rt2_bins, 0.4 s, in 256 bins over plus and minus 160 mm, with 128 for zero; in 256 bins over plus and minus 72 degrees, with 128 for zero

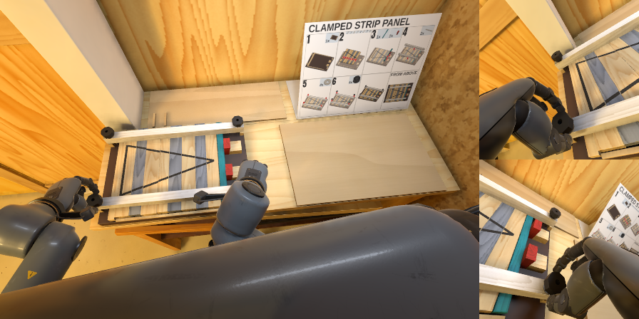R 317 -76 99, 2 -1 -100, 89 -46 2, 20, tips 14 22 123, 26 72 125, 6 44 68, -13 40 59. L 358 327 98, 1 -2 -100, -98 -17 -1, 19, tips 17 -23 123, 26 -73 124, 6 -44 67, -13 -41 59. Base. Head -12 63. Camera 110 -13 677, 44 -9 -89, -21 -98 0

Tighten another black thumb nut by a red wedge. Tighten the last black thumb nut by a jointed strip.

0 130 127 128 129 128 200 197 130 129 128 128 128 128 128 128 132 128 128 132 126 127 128 129 129 201 206 128 127 128 128 128 128 128 128 131 128 128 131 128 128 128 128 128
